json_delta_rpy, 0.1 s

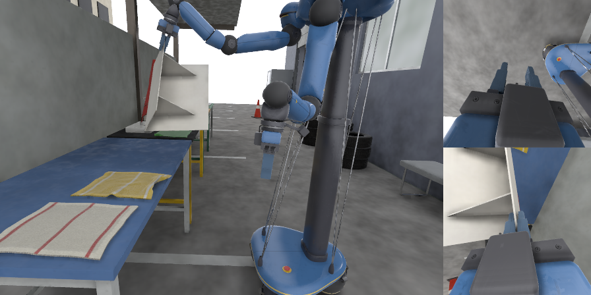R 756 -59 1393, 33 -3 -94, 88 38 29, 7. L 336 553 986, 7 7 -99, -23 -97 -9, 40. Base. Camera 488 1200 1232, -3 -97 -26, -100 2 3

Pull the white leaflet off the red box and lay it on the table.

{"right": {"position": {"x": 0.5, "y": -0.3, "z": -0.4}, "rotation": {"roll": 0.1, "pitch": -0.1, "yaw": 0.3}, "grip": 0.01}}
